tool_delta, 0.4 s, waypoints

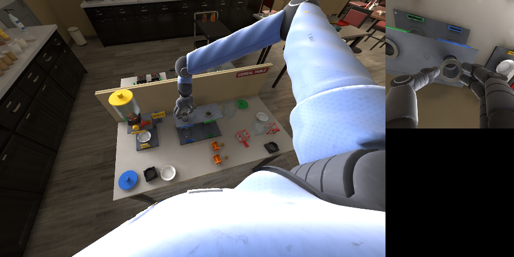R -55 686 582, -6 99 13, -91 0 -42, 47, tips 0 -35 176, 15 35 178, -15 34 178. Base. Head -15 56. Camera 933, 0 83 56, 100 0 0

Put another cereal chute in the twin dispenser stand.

R501497511499500499485t500520494i500482496m500484496
